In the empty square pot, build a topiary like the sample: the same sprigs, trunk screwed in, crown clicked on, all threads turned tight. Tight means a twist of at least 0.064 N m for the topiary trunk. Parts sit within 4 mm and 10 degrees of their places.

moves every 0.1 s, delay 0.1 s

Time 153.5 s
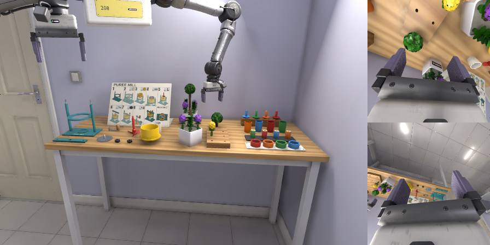C519 R418511405500600500409500459094e343472435 L544580565500600500408500461094e564459592

L518525520500479500500
L512524513500486500500
L506521507500493500500
L503516502
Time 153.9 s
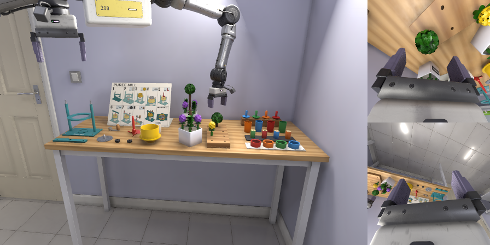C519 R418511405500600500409500459094e343472435 L551590572500600500421500438094e563466591

L500510500
L500506500
hold
hold
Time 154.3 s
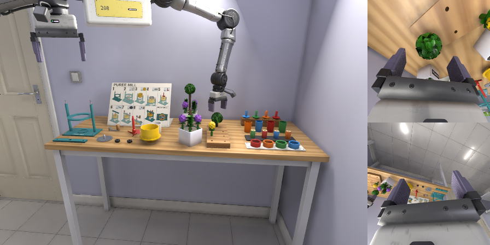C519 R418511405500600500409500459094e343472435 L551594573500600500422500438094e563468590

hold
L499513500501499500500
L498526500
L497535499
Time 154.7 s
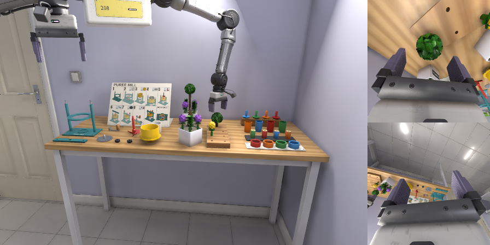C519 R419511405500600500409500459094e343472435 L552597573500600500422500437094e561473587

L499534500
L501527500
L500519499500500499471
L501511500
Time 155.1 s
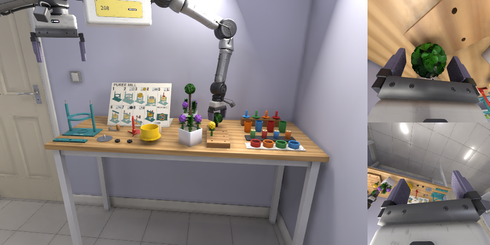C519 R418511405500600500409500459094e343472435 L551609573500600500422500437094e557483583

L500507500
hold
hold
hold
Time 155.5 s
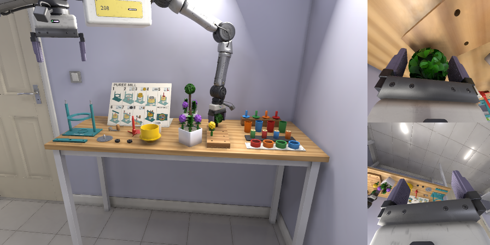C519 R418511405500600500409500459094e343472435 L551612572500600501423501437079e557485583

hold
hold
hold
L500488500
L499476499500500500490
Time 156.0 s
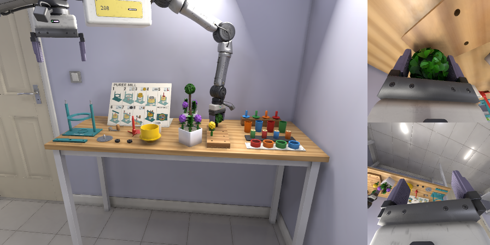C519 R418511405500600500409500459094e343472435 L551612572500600501423501437071e557484583

L494463490
L486457478
L476455466
L470455459
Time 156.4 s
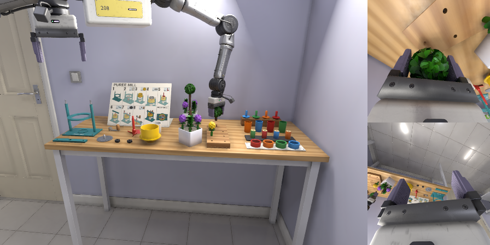C519 R418511405500600500409500459094e343472435 L547596567501600501423501437071e562471587

L465456454e507483495
L464457453
L462459454
L460460455
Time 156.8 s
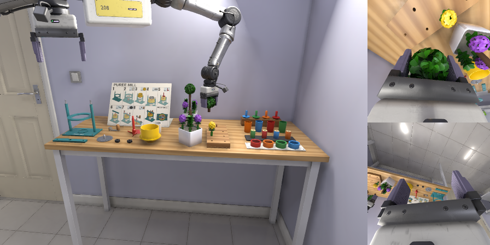C519 R418511405500600500409500459094e343472435 L533578550501600501422501437071e564466584

L458462456
L459466460
L464480468
L471495478
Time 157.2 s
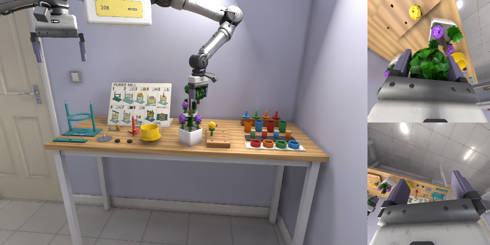C519 R418511405500600500409500459094e343472435 L515563534501600501422501437071e564470576

L483508488
L493513496
L500511500
L500507500
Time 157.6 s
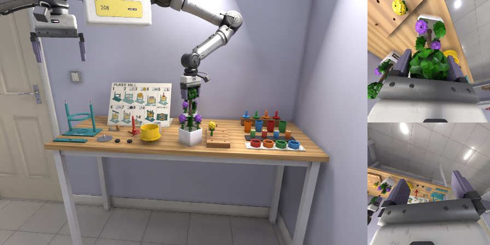C519 R418511405500600500409500459094e343472435 L509566530500600501422501437071e563475571

L500503500
L500502500
hold
hold
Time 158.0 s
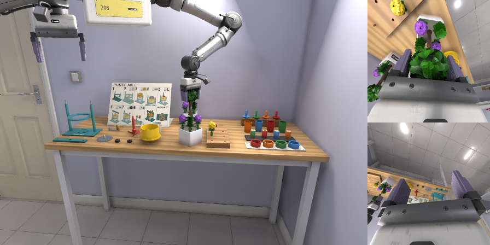C519 R418511405500600500409500459094e343472435 L509568530500600501422501437071e562476571

L499502500500501500500
L499505500
L499509500e499504494
L499511500
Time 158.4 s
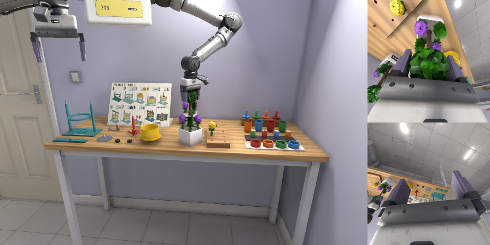C519 R418511405500600500409500459094e343472435 L509569530500600501422501438071e562477570

L500511500
L500511501
L500511501
L500511500
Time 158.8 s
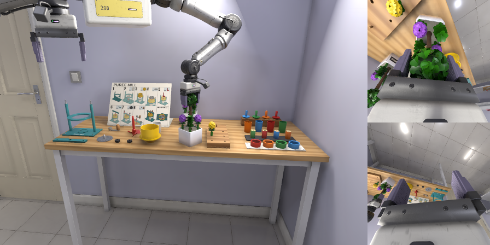C519 R419511405500600500409500459094e343472435 L509573530500600501422500438071e561478569

L500514501
L500516501
L499517501
hold
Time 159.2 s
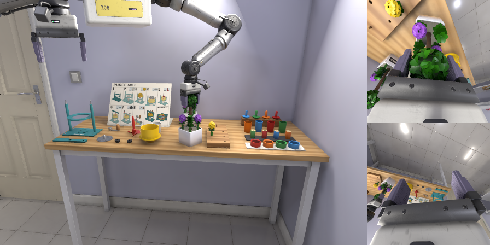C519 R419511405500600500409500459094e343472435 L509574529500600500422500438071e561479568

hold
hold
L499512501
L499508501
L499503501
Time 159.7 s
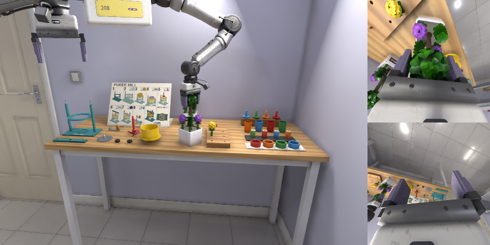C519 R419512405500600500409500459094e343472435 L509574529501600500422501438071e561479568

L499499501
L499498501
hold
hold
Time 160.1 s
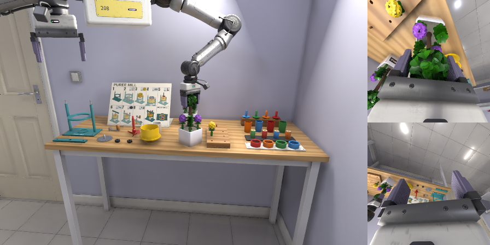C519 R418511405500600500409500459094e343472435 L509574530501600500422501438071e561479569

hold
L500499500501500500519
L500498500
L500486500
L500471501
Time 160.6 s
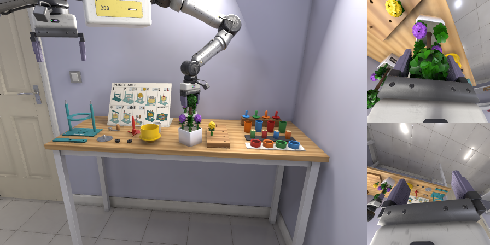C519 R418511405500600500409500459094e343472435 L509573530501600501422501438071e562478569

L501455500
L501454503
L497467517
L495482531
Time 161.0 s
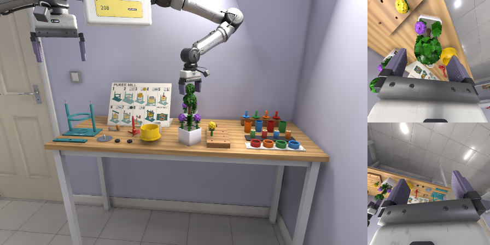C519 R419511405500600500409500459094e343472435 L509556532501600501422501438090e565469575

L494493533500500501500
L496497523
L497500511
hold
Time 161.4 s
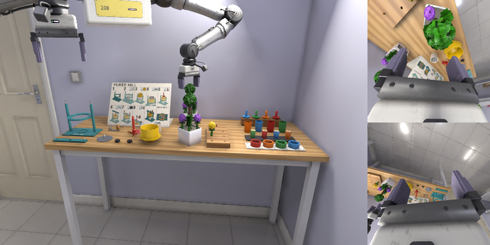C519 R418511405500600500409500459094e343472435 L507554542500600501422500438090e565466582

hold
hold
hold
hold
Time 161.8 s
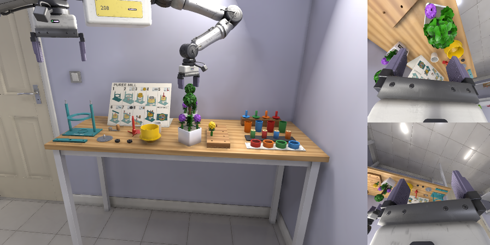C519 R418511405500600500409500459094e343472435 L507554542500600501422500438090e565466582

hold
hold
hold
hold
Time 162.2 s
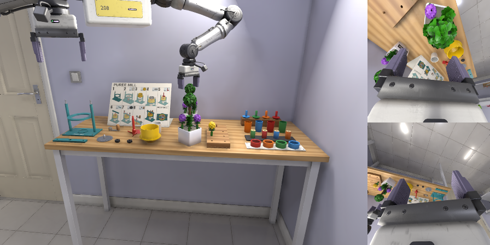C519 R418511405500600500409500459094e343472435 L507554542500600501422500438090e565466582

hold
hold
hold
hold
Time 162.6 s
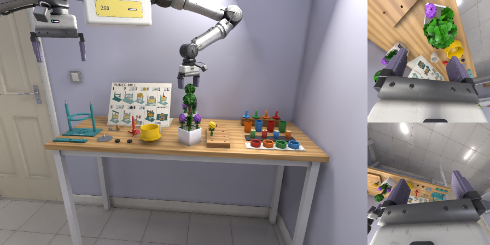C519 R418511405500600500409500459094e343472435 L507554542500600501422500438090e565466582

hold
hold
hold
hold
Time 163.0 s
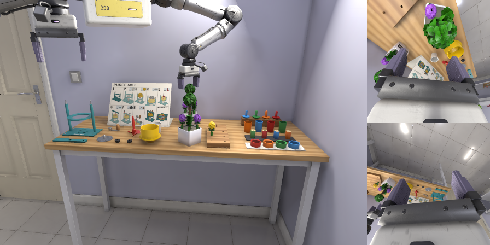C519 R418511405500600500409500459094e343472435 L507554542500600501422500438090e565466582

hold
hold
hold
hold
